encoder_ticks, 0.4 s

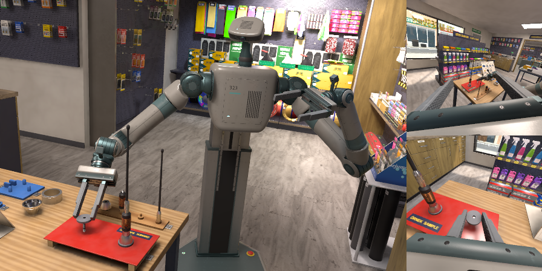R joints 1 47 13 106 -143 58 15, 636 -595 89, 79 -13 -59, -17 -99 0, 43. L joints 41 35 -8 142 -96 66 25, 480 75 443, 37 -92 -12, -87 -39 30, 128. Torso joints 769. Base. Camera 1639 -367 695, -95 12 -30, 10 99 8
2054,2577,2192,3258,416,2712,2213,43,2510,2442,1960,3664,952,2803,2335,128,769,0,0,2048

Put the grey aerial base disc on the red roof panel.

2058,2581,2189,3248,424,2712,2208,33,2510,2441,1959,3663,951,2803,2335,128,769,0,0,2048
